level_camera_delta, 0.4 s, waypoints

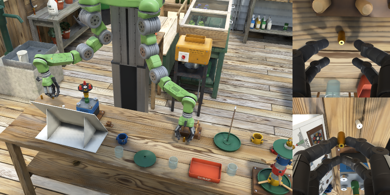R -597 1099 1557, 19 98 -5, 28 0 96, 10, tips 18 -12 147, 18 13 147, -18 6 144, -18 -6 143. L 250 1221 1292, -5 98 -19, 96 0 -28, 42, tips 18 29 147, 18 -29 147, -18 -29 146, -18 29 147. Base. Camera 1270, 1 58 81, 100 -1 0

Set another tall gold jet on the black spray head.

R500500501499500499490t500510496i500487494m500495498r500505498 L499517500500500500469t500485500i500514499m500519500r500482500 B500500500
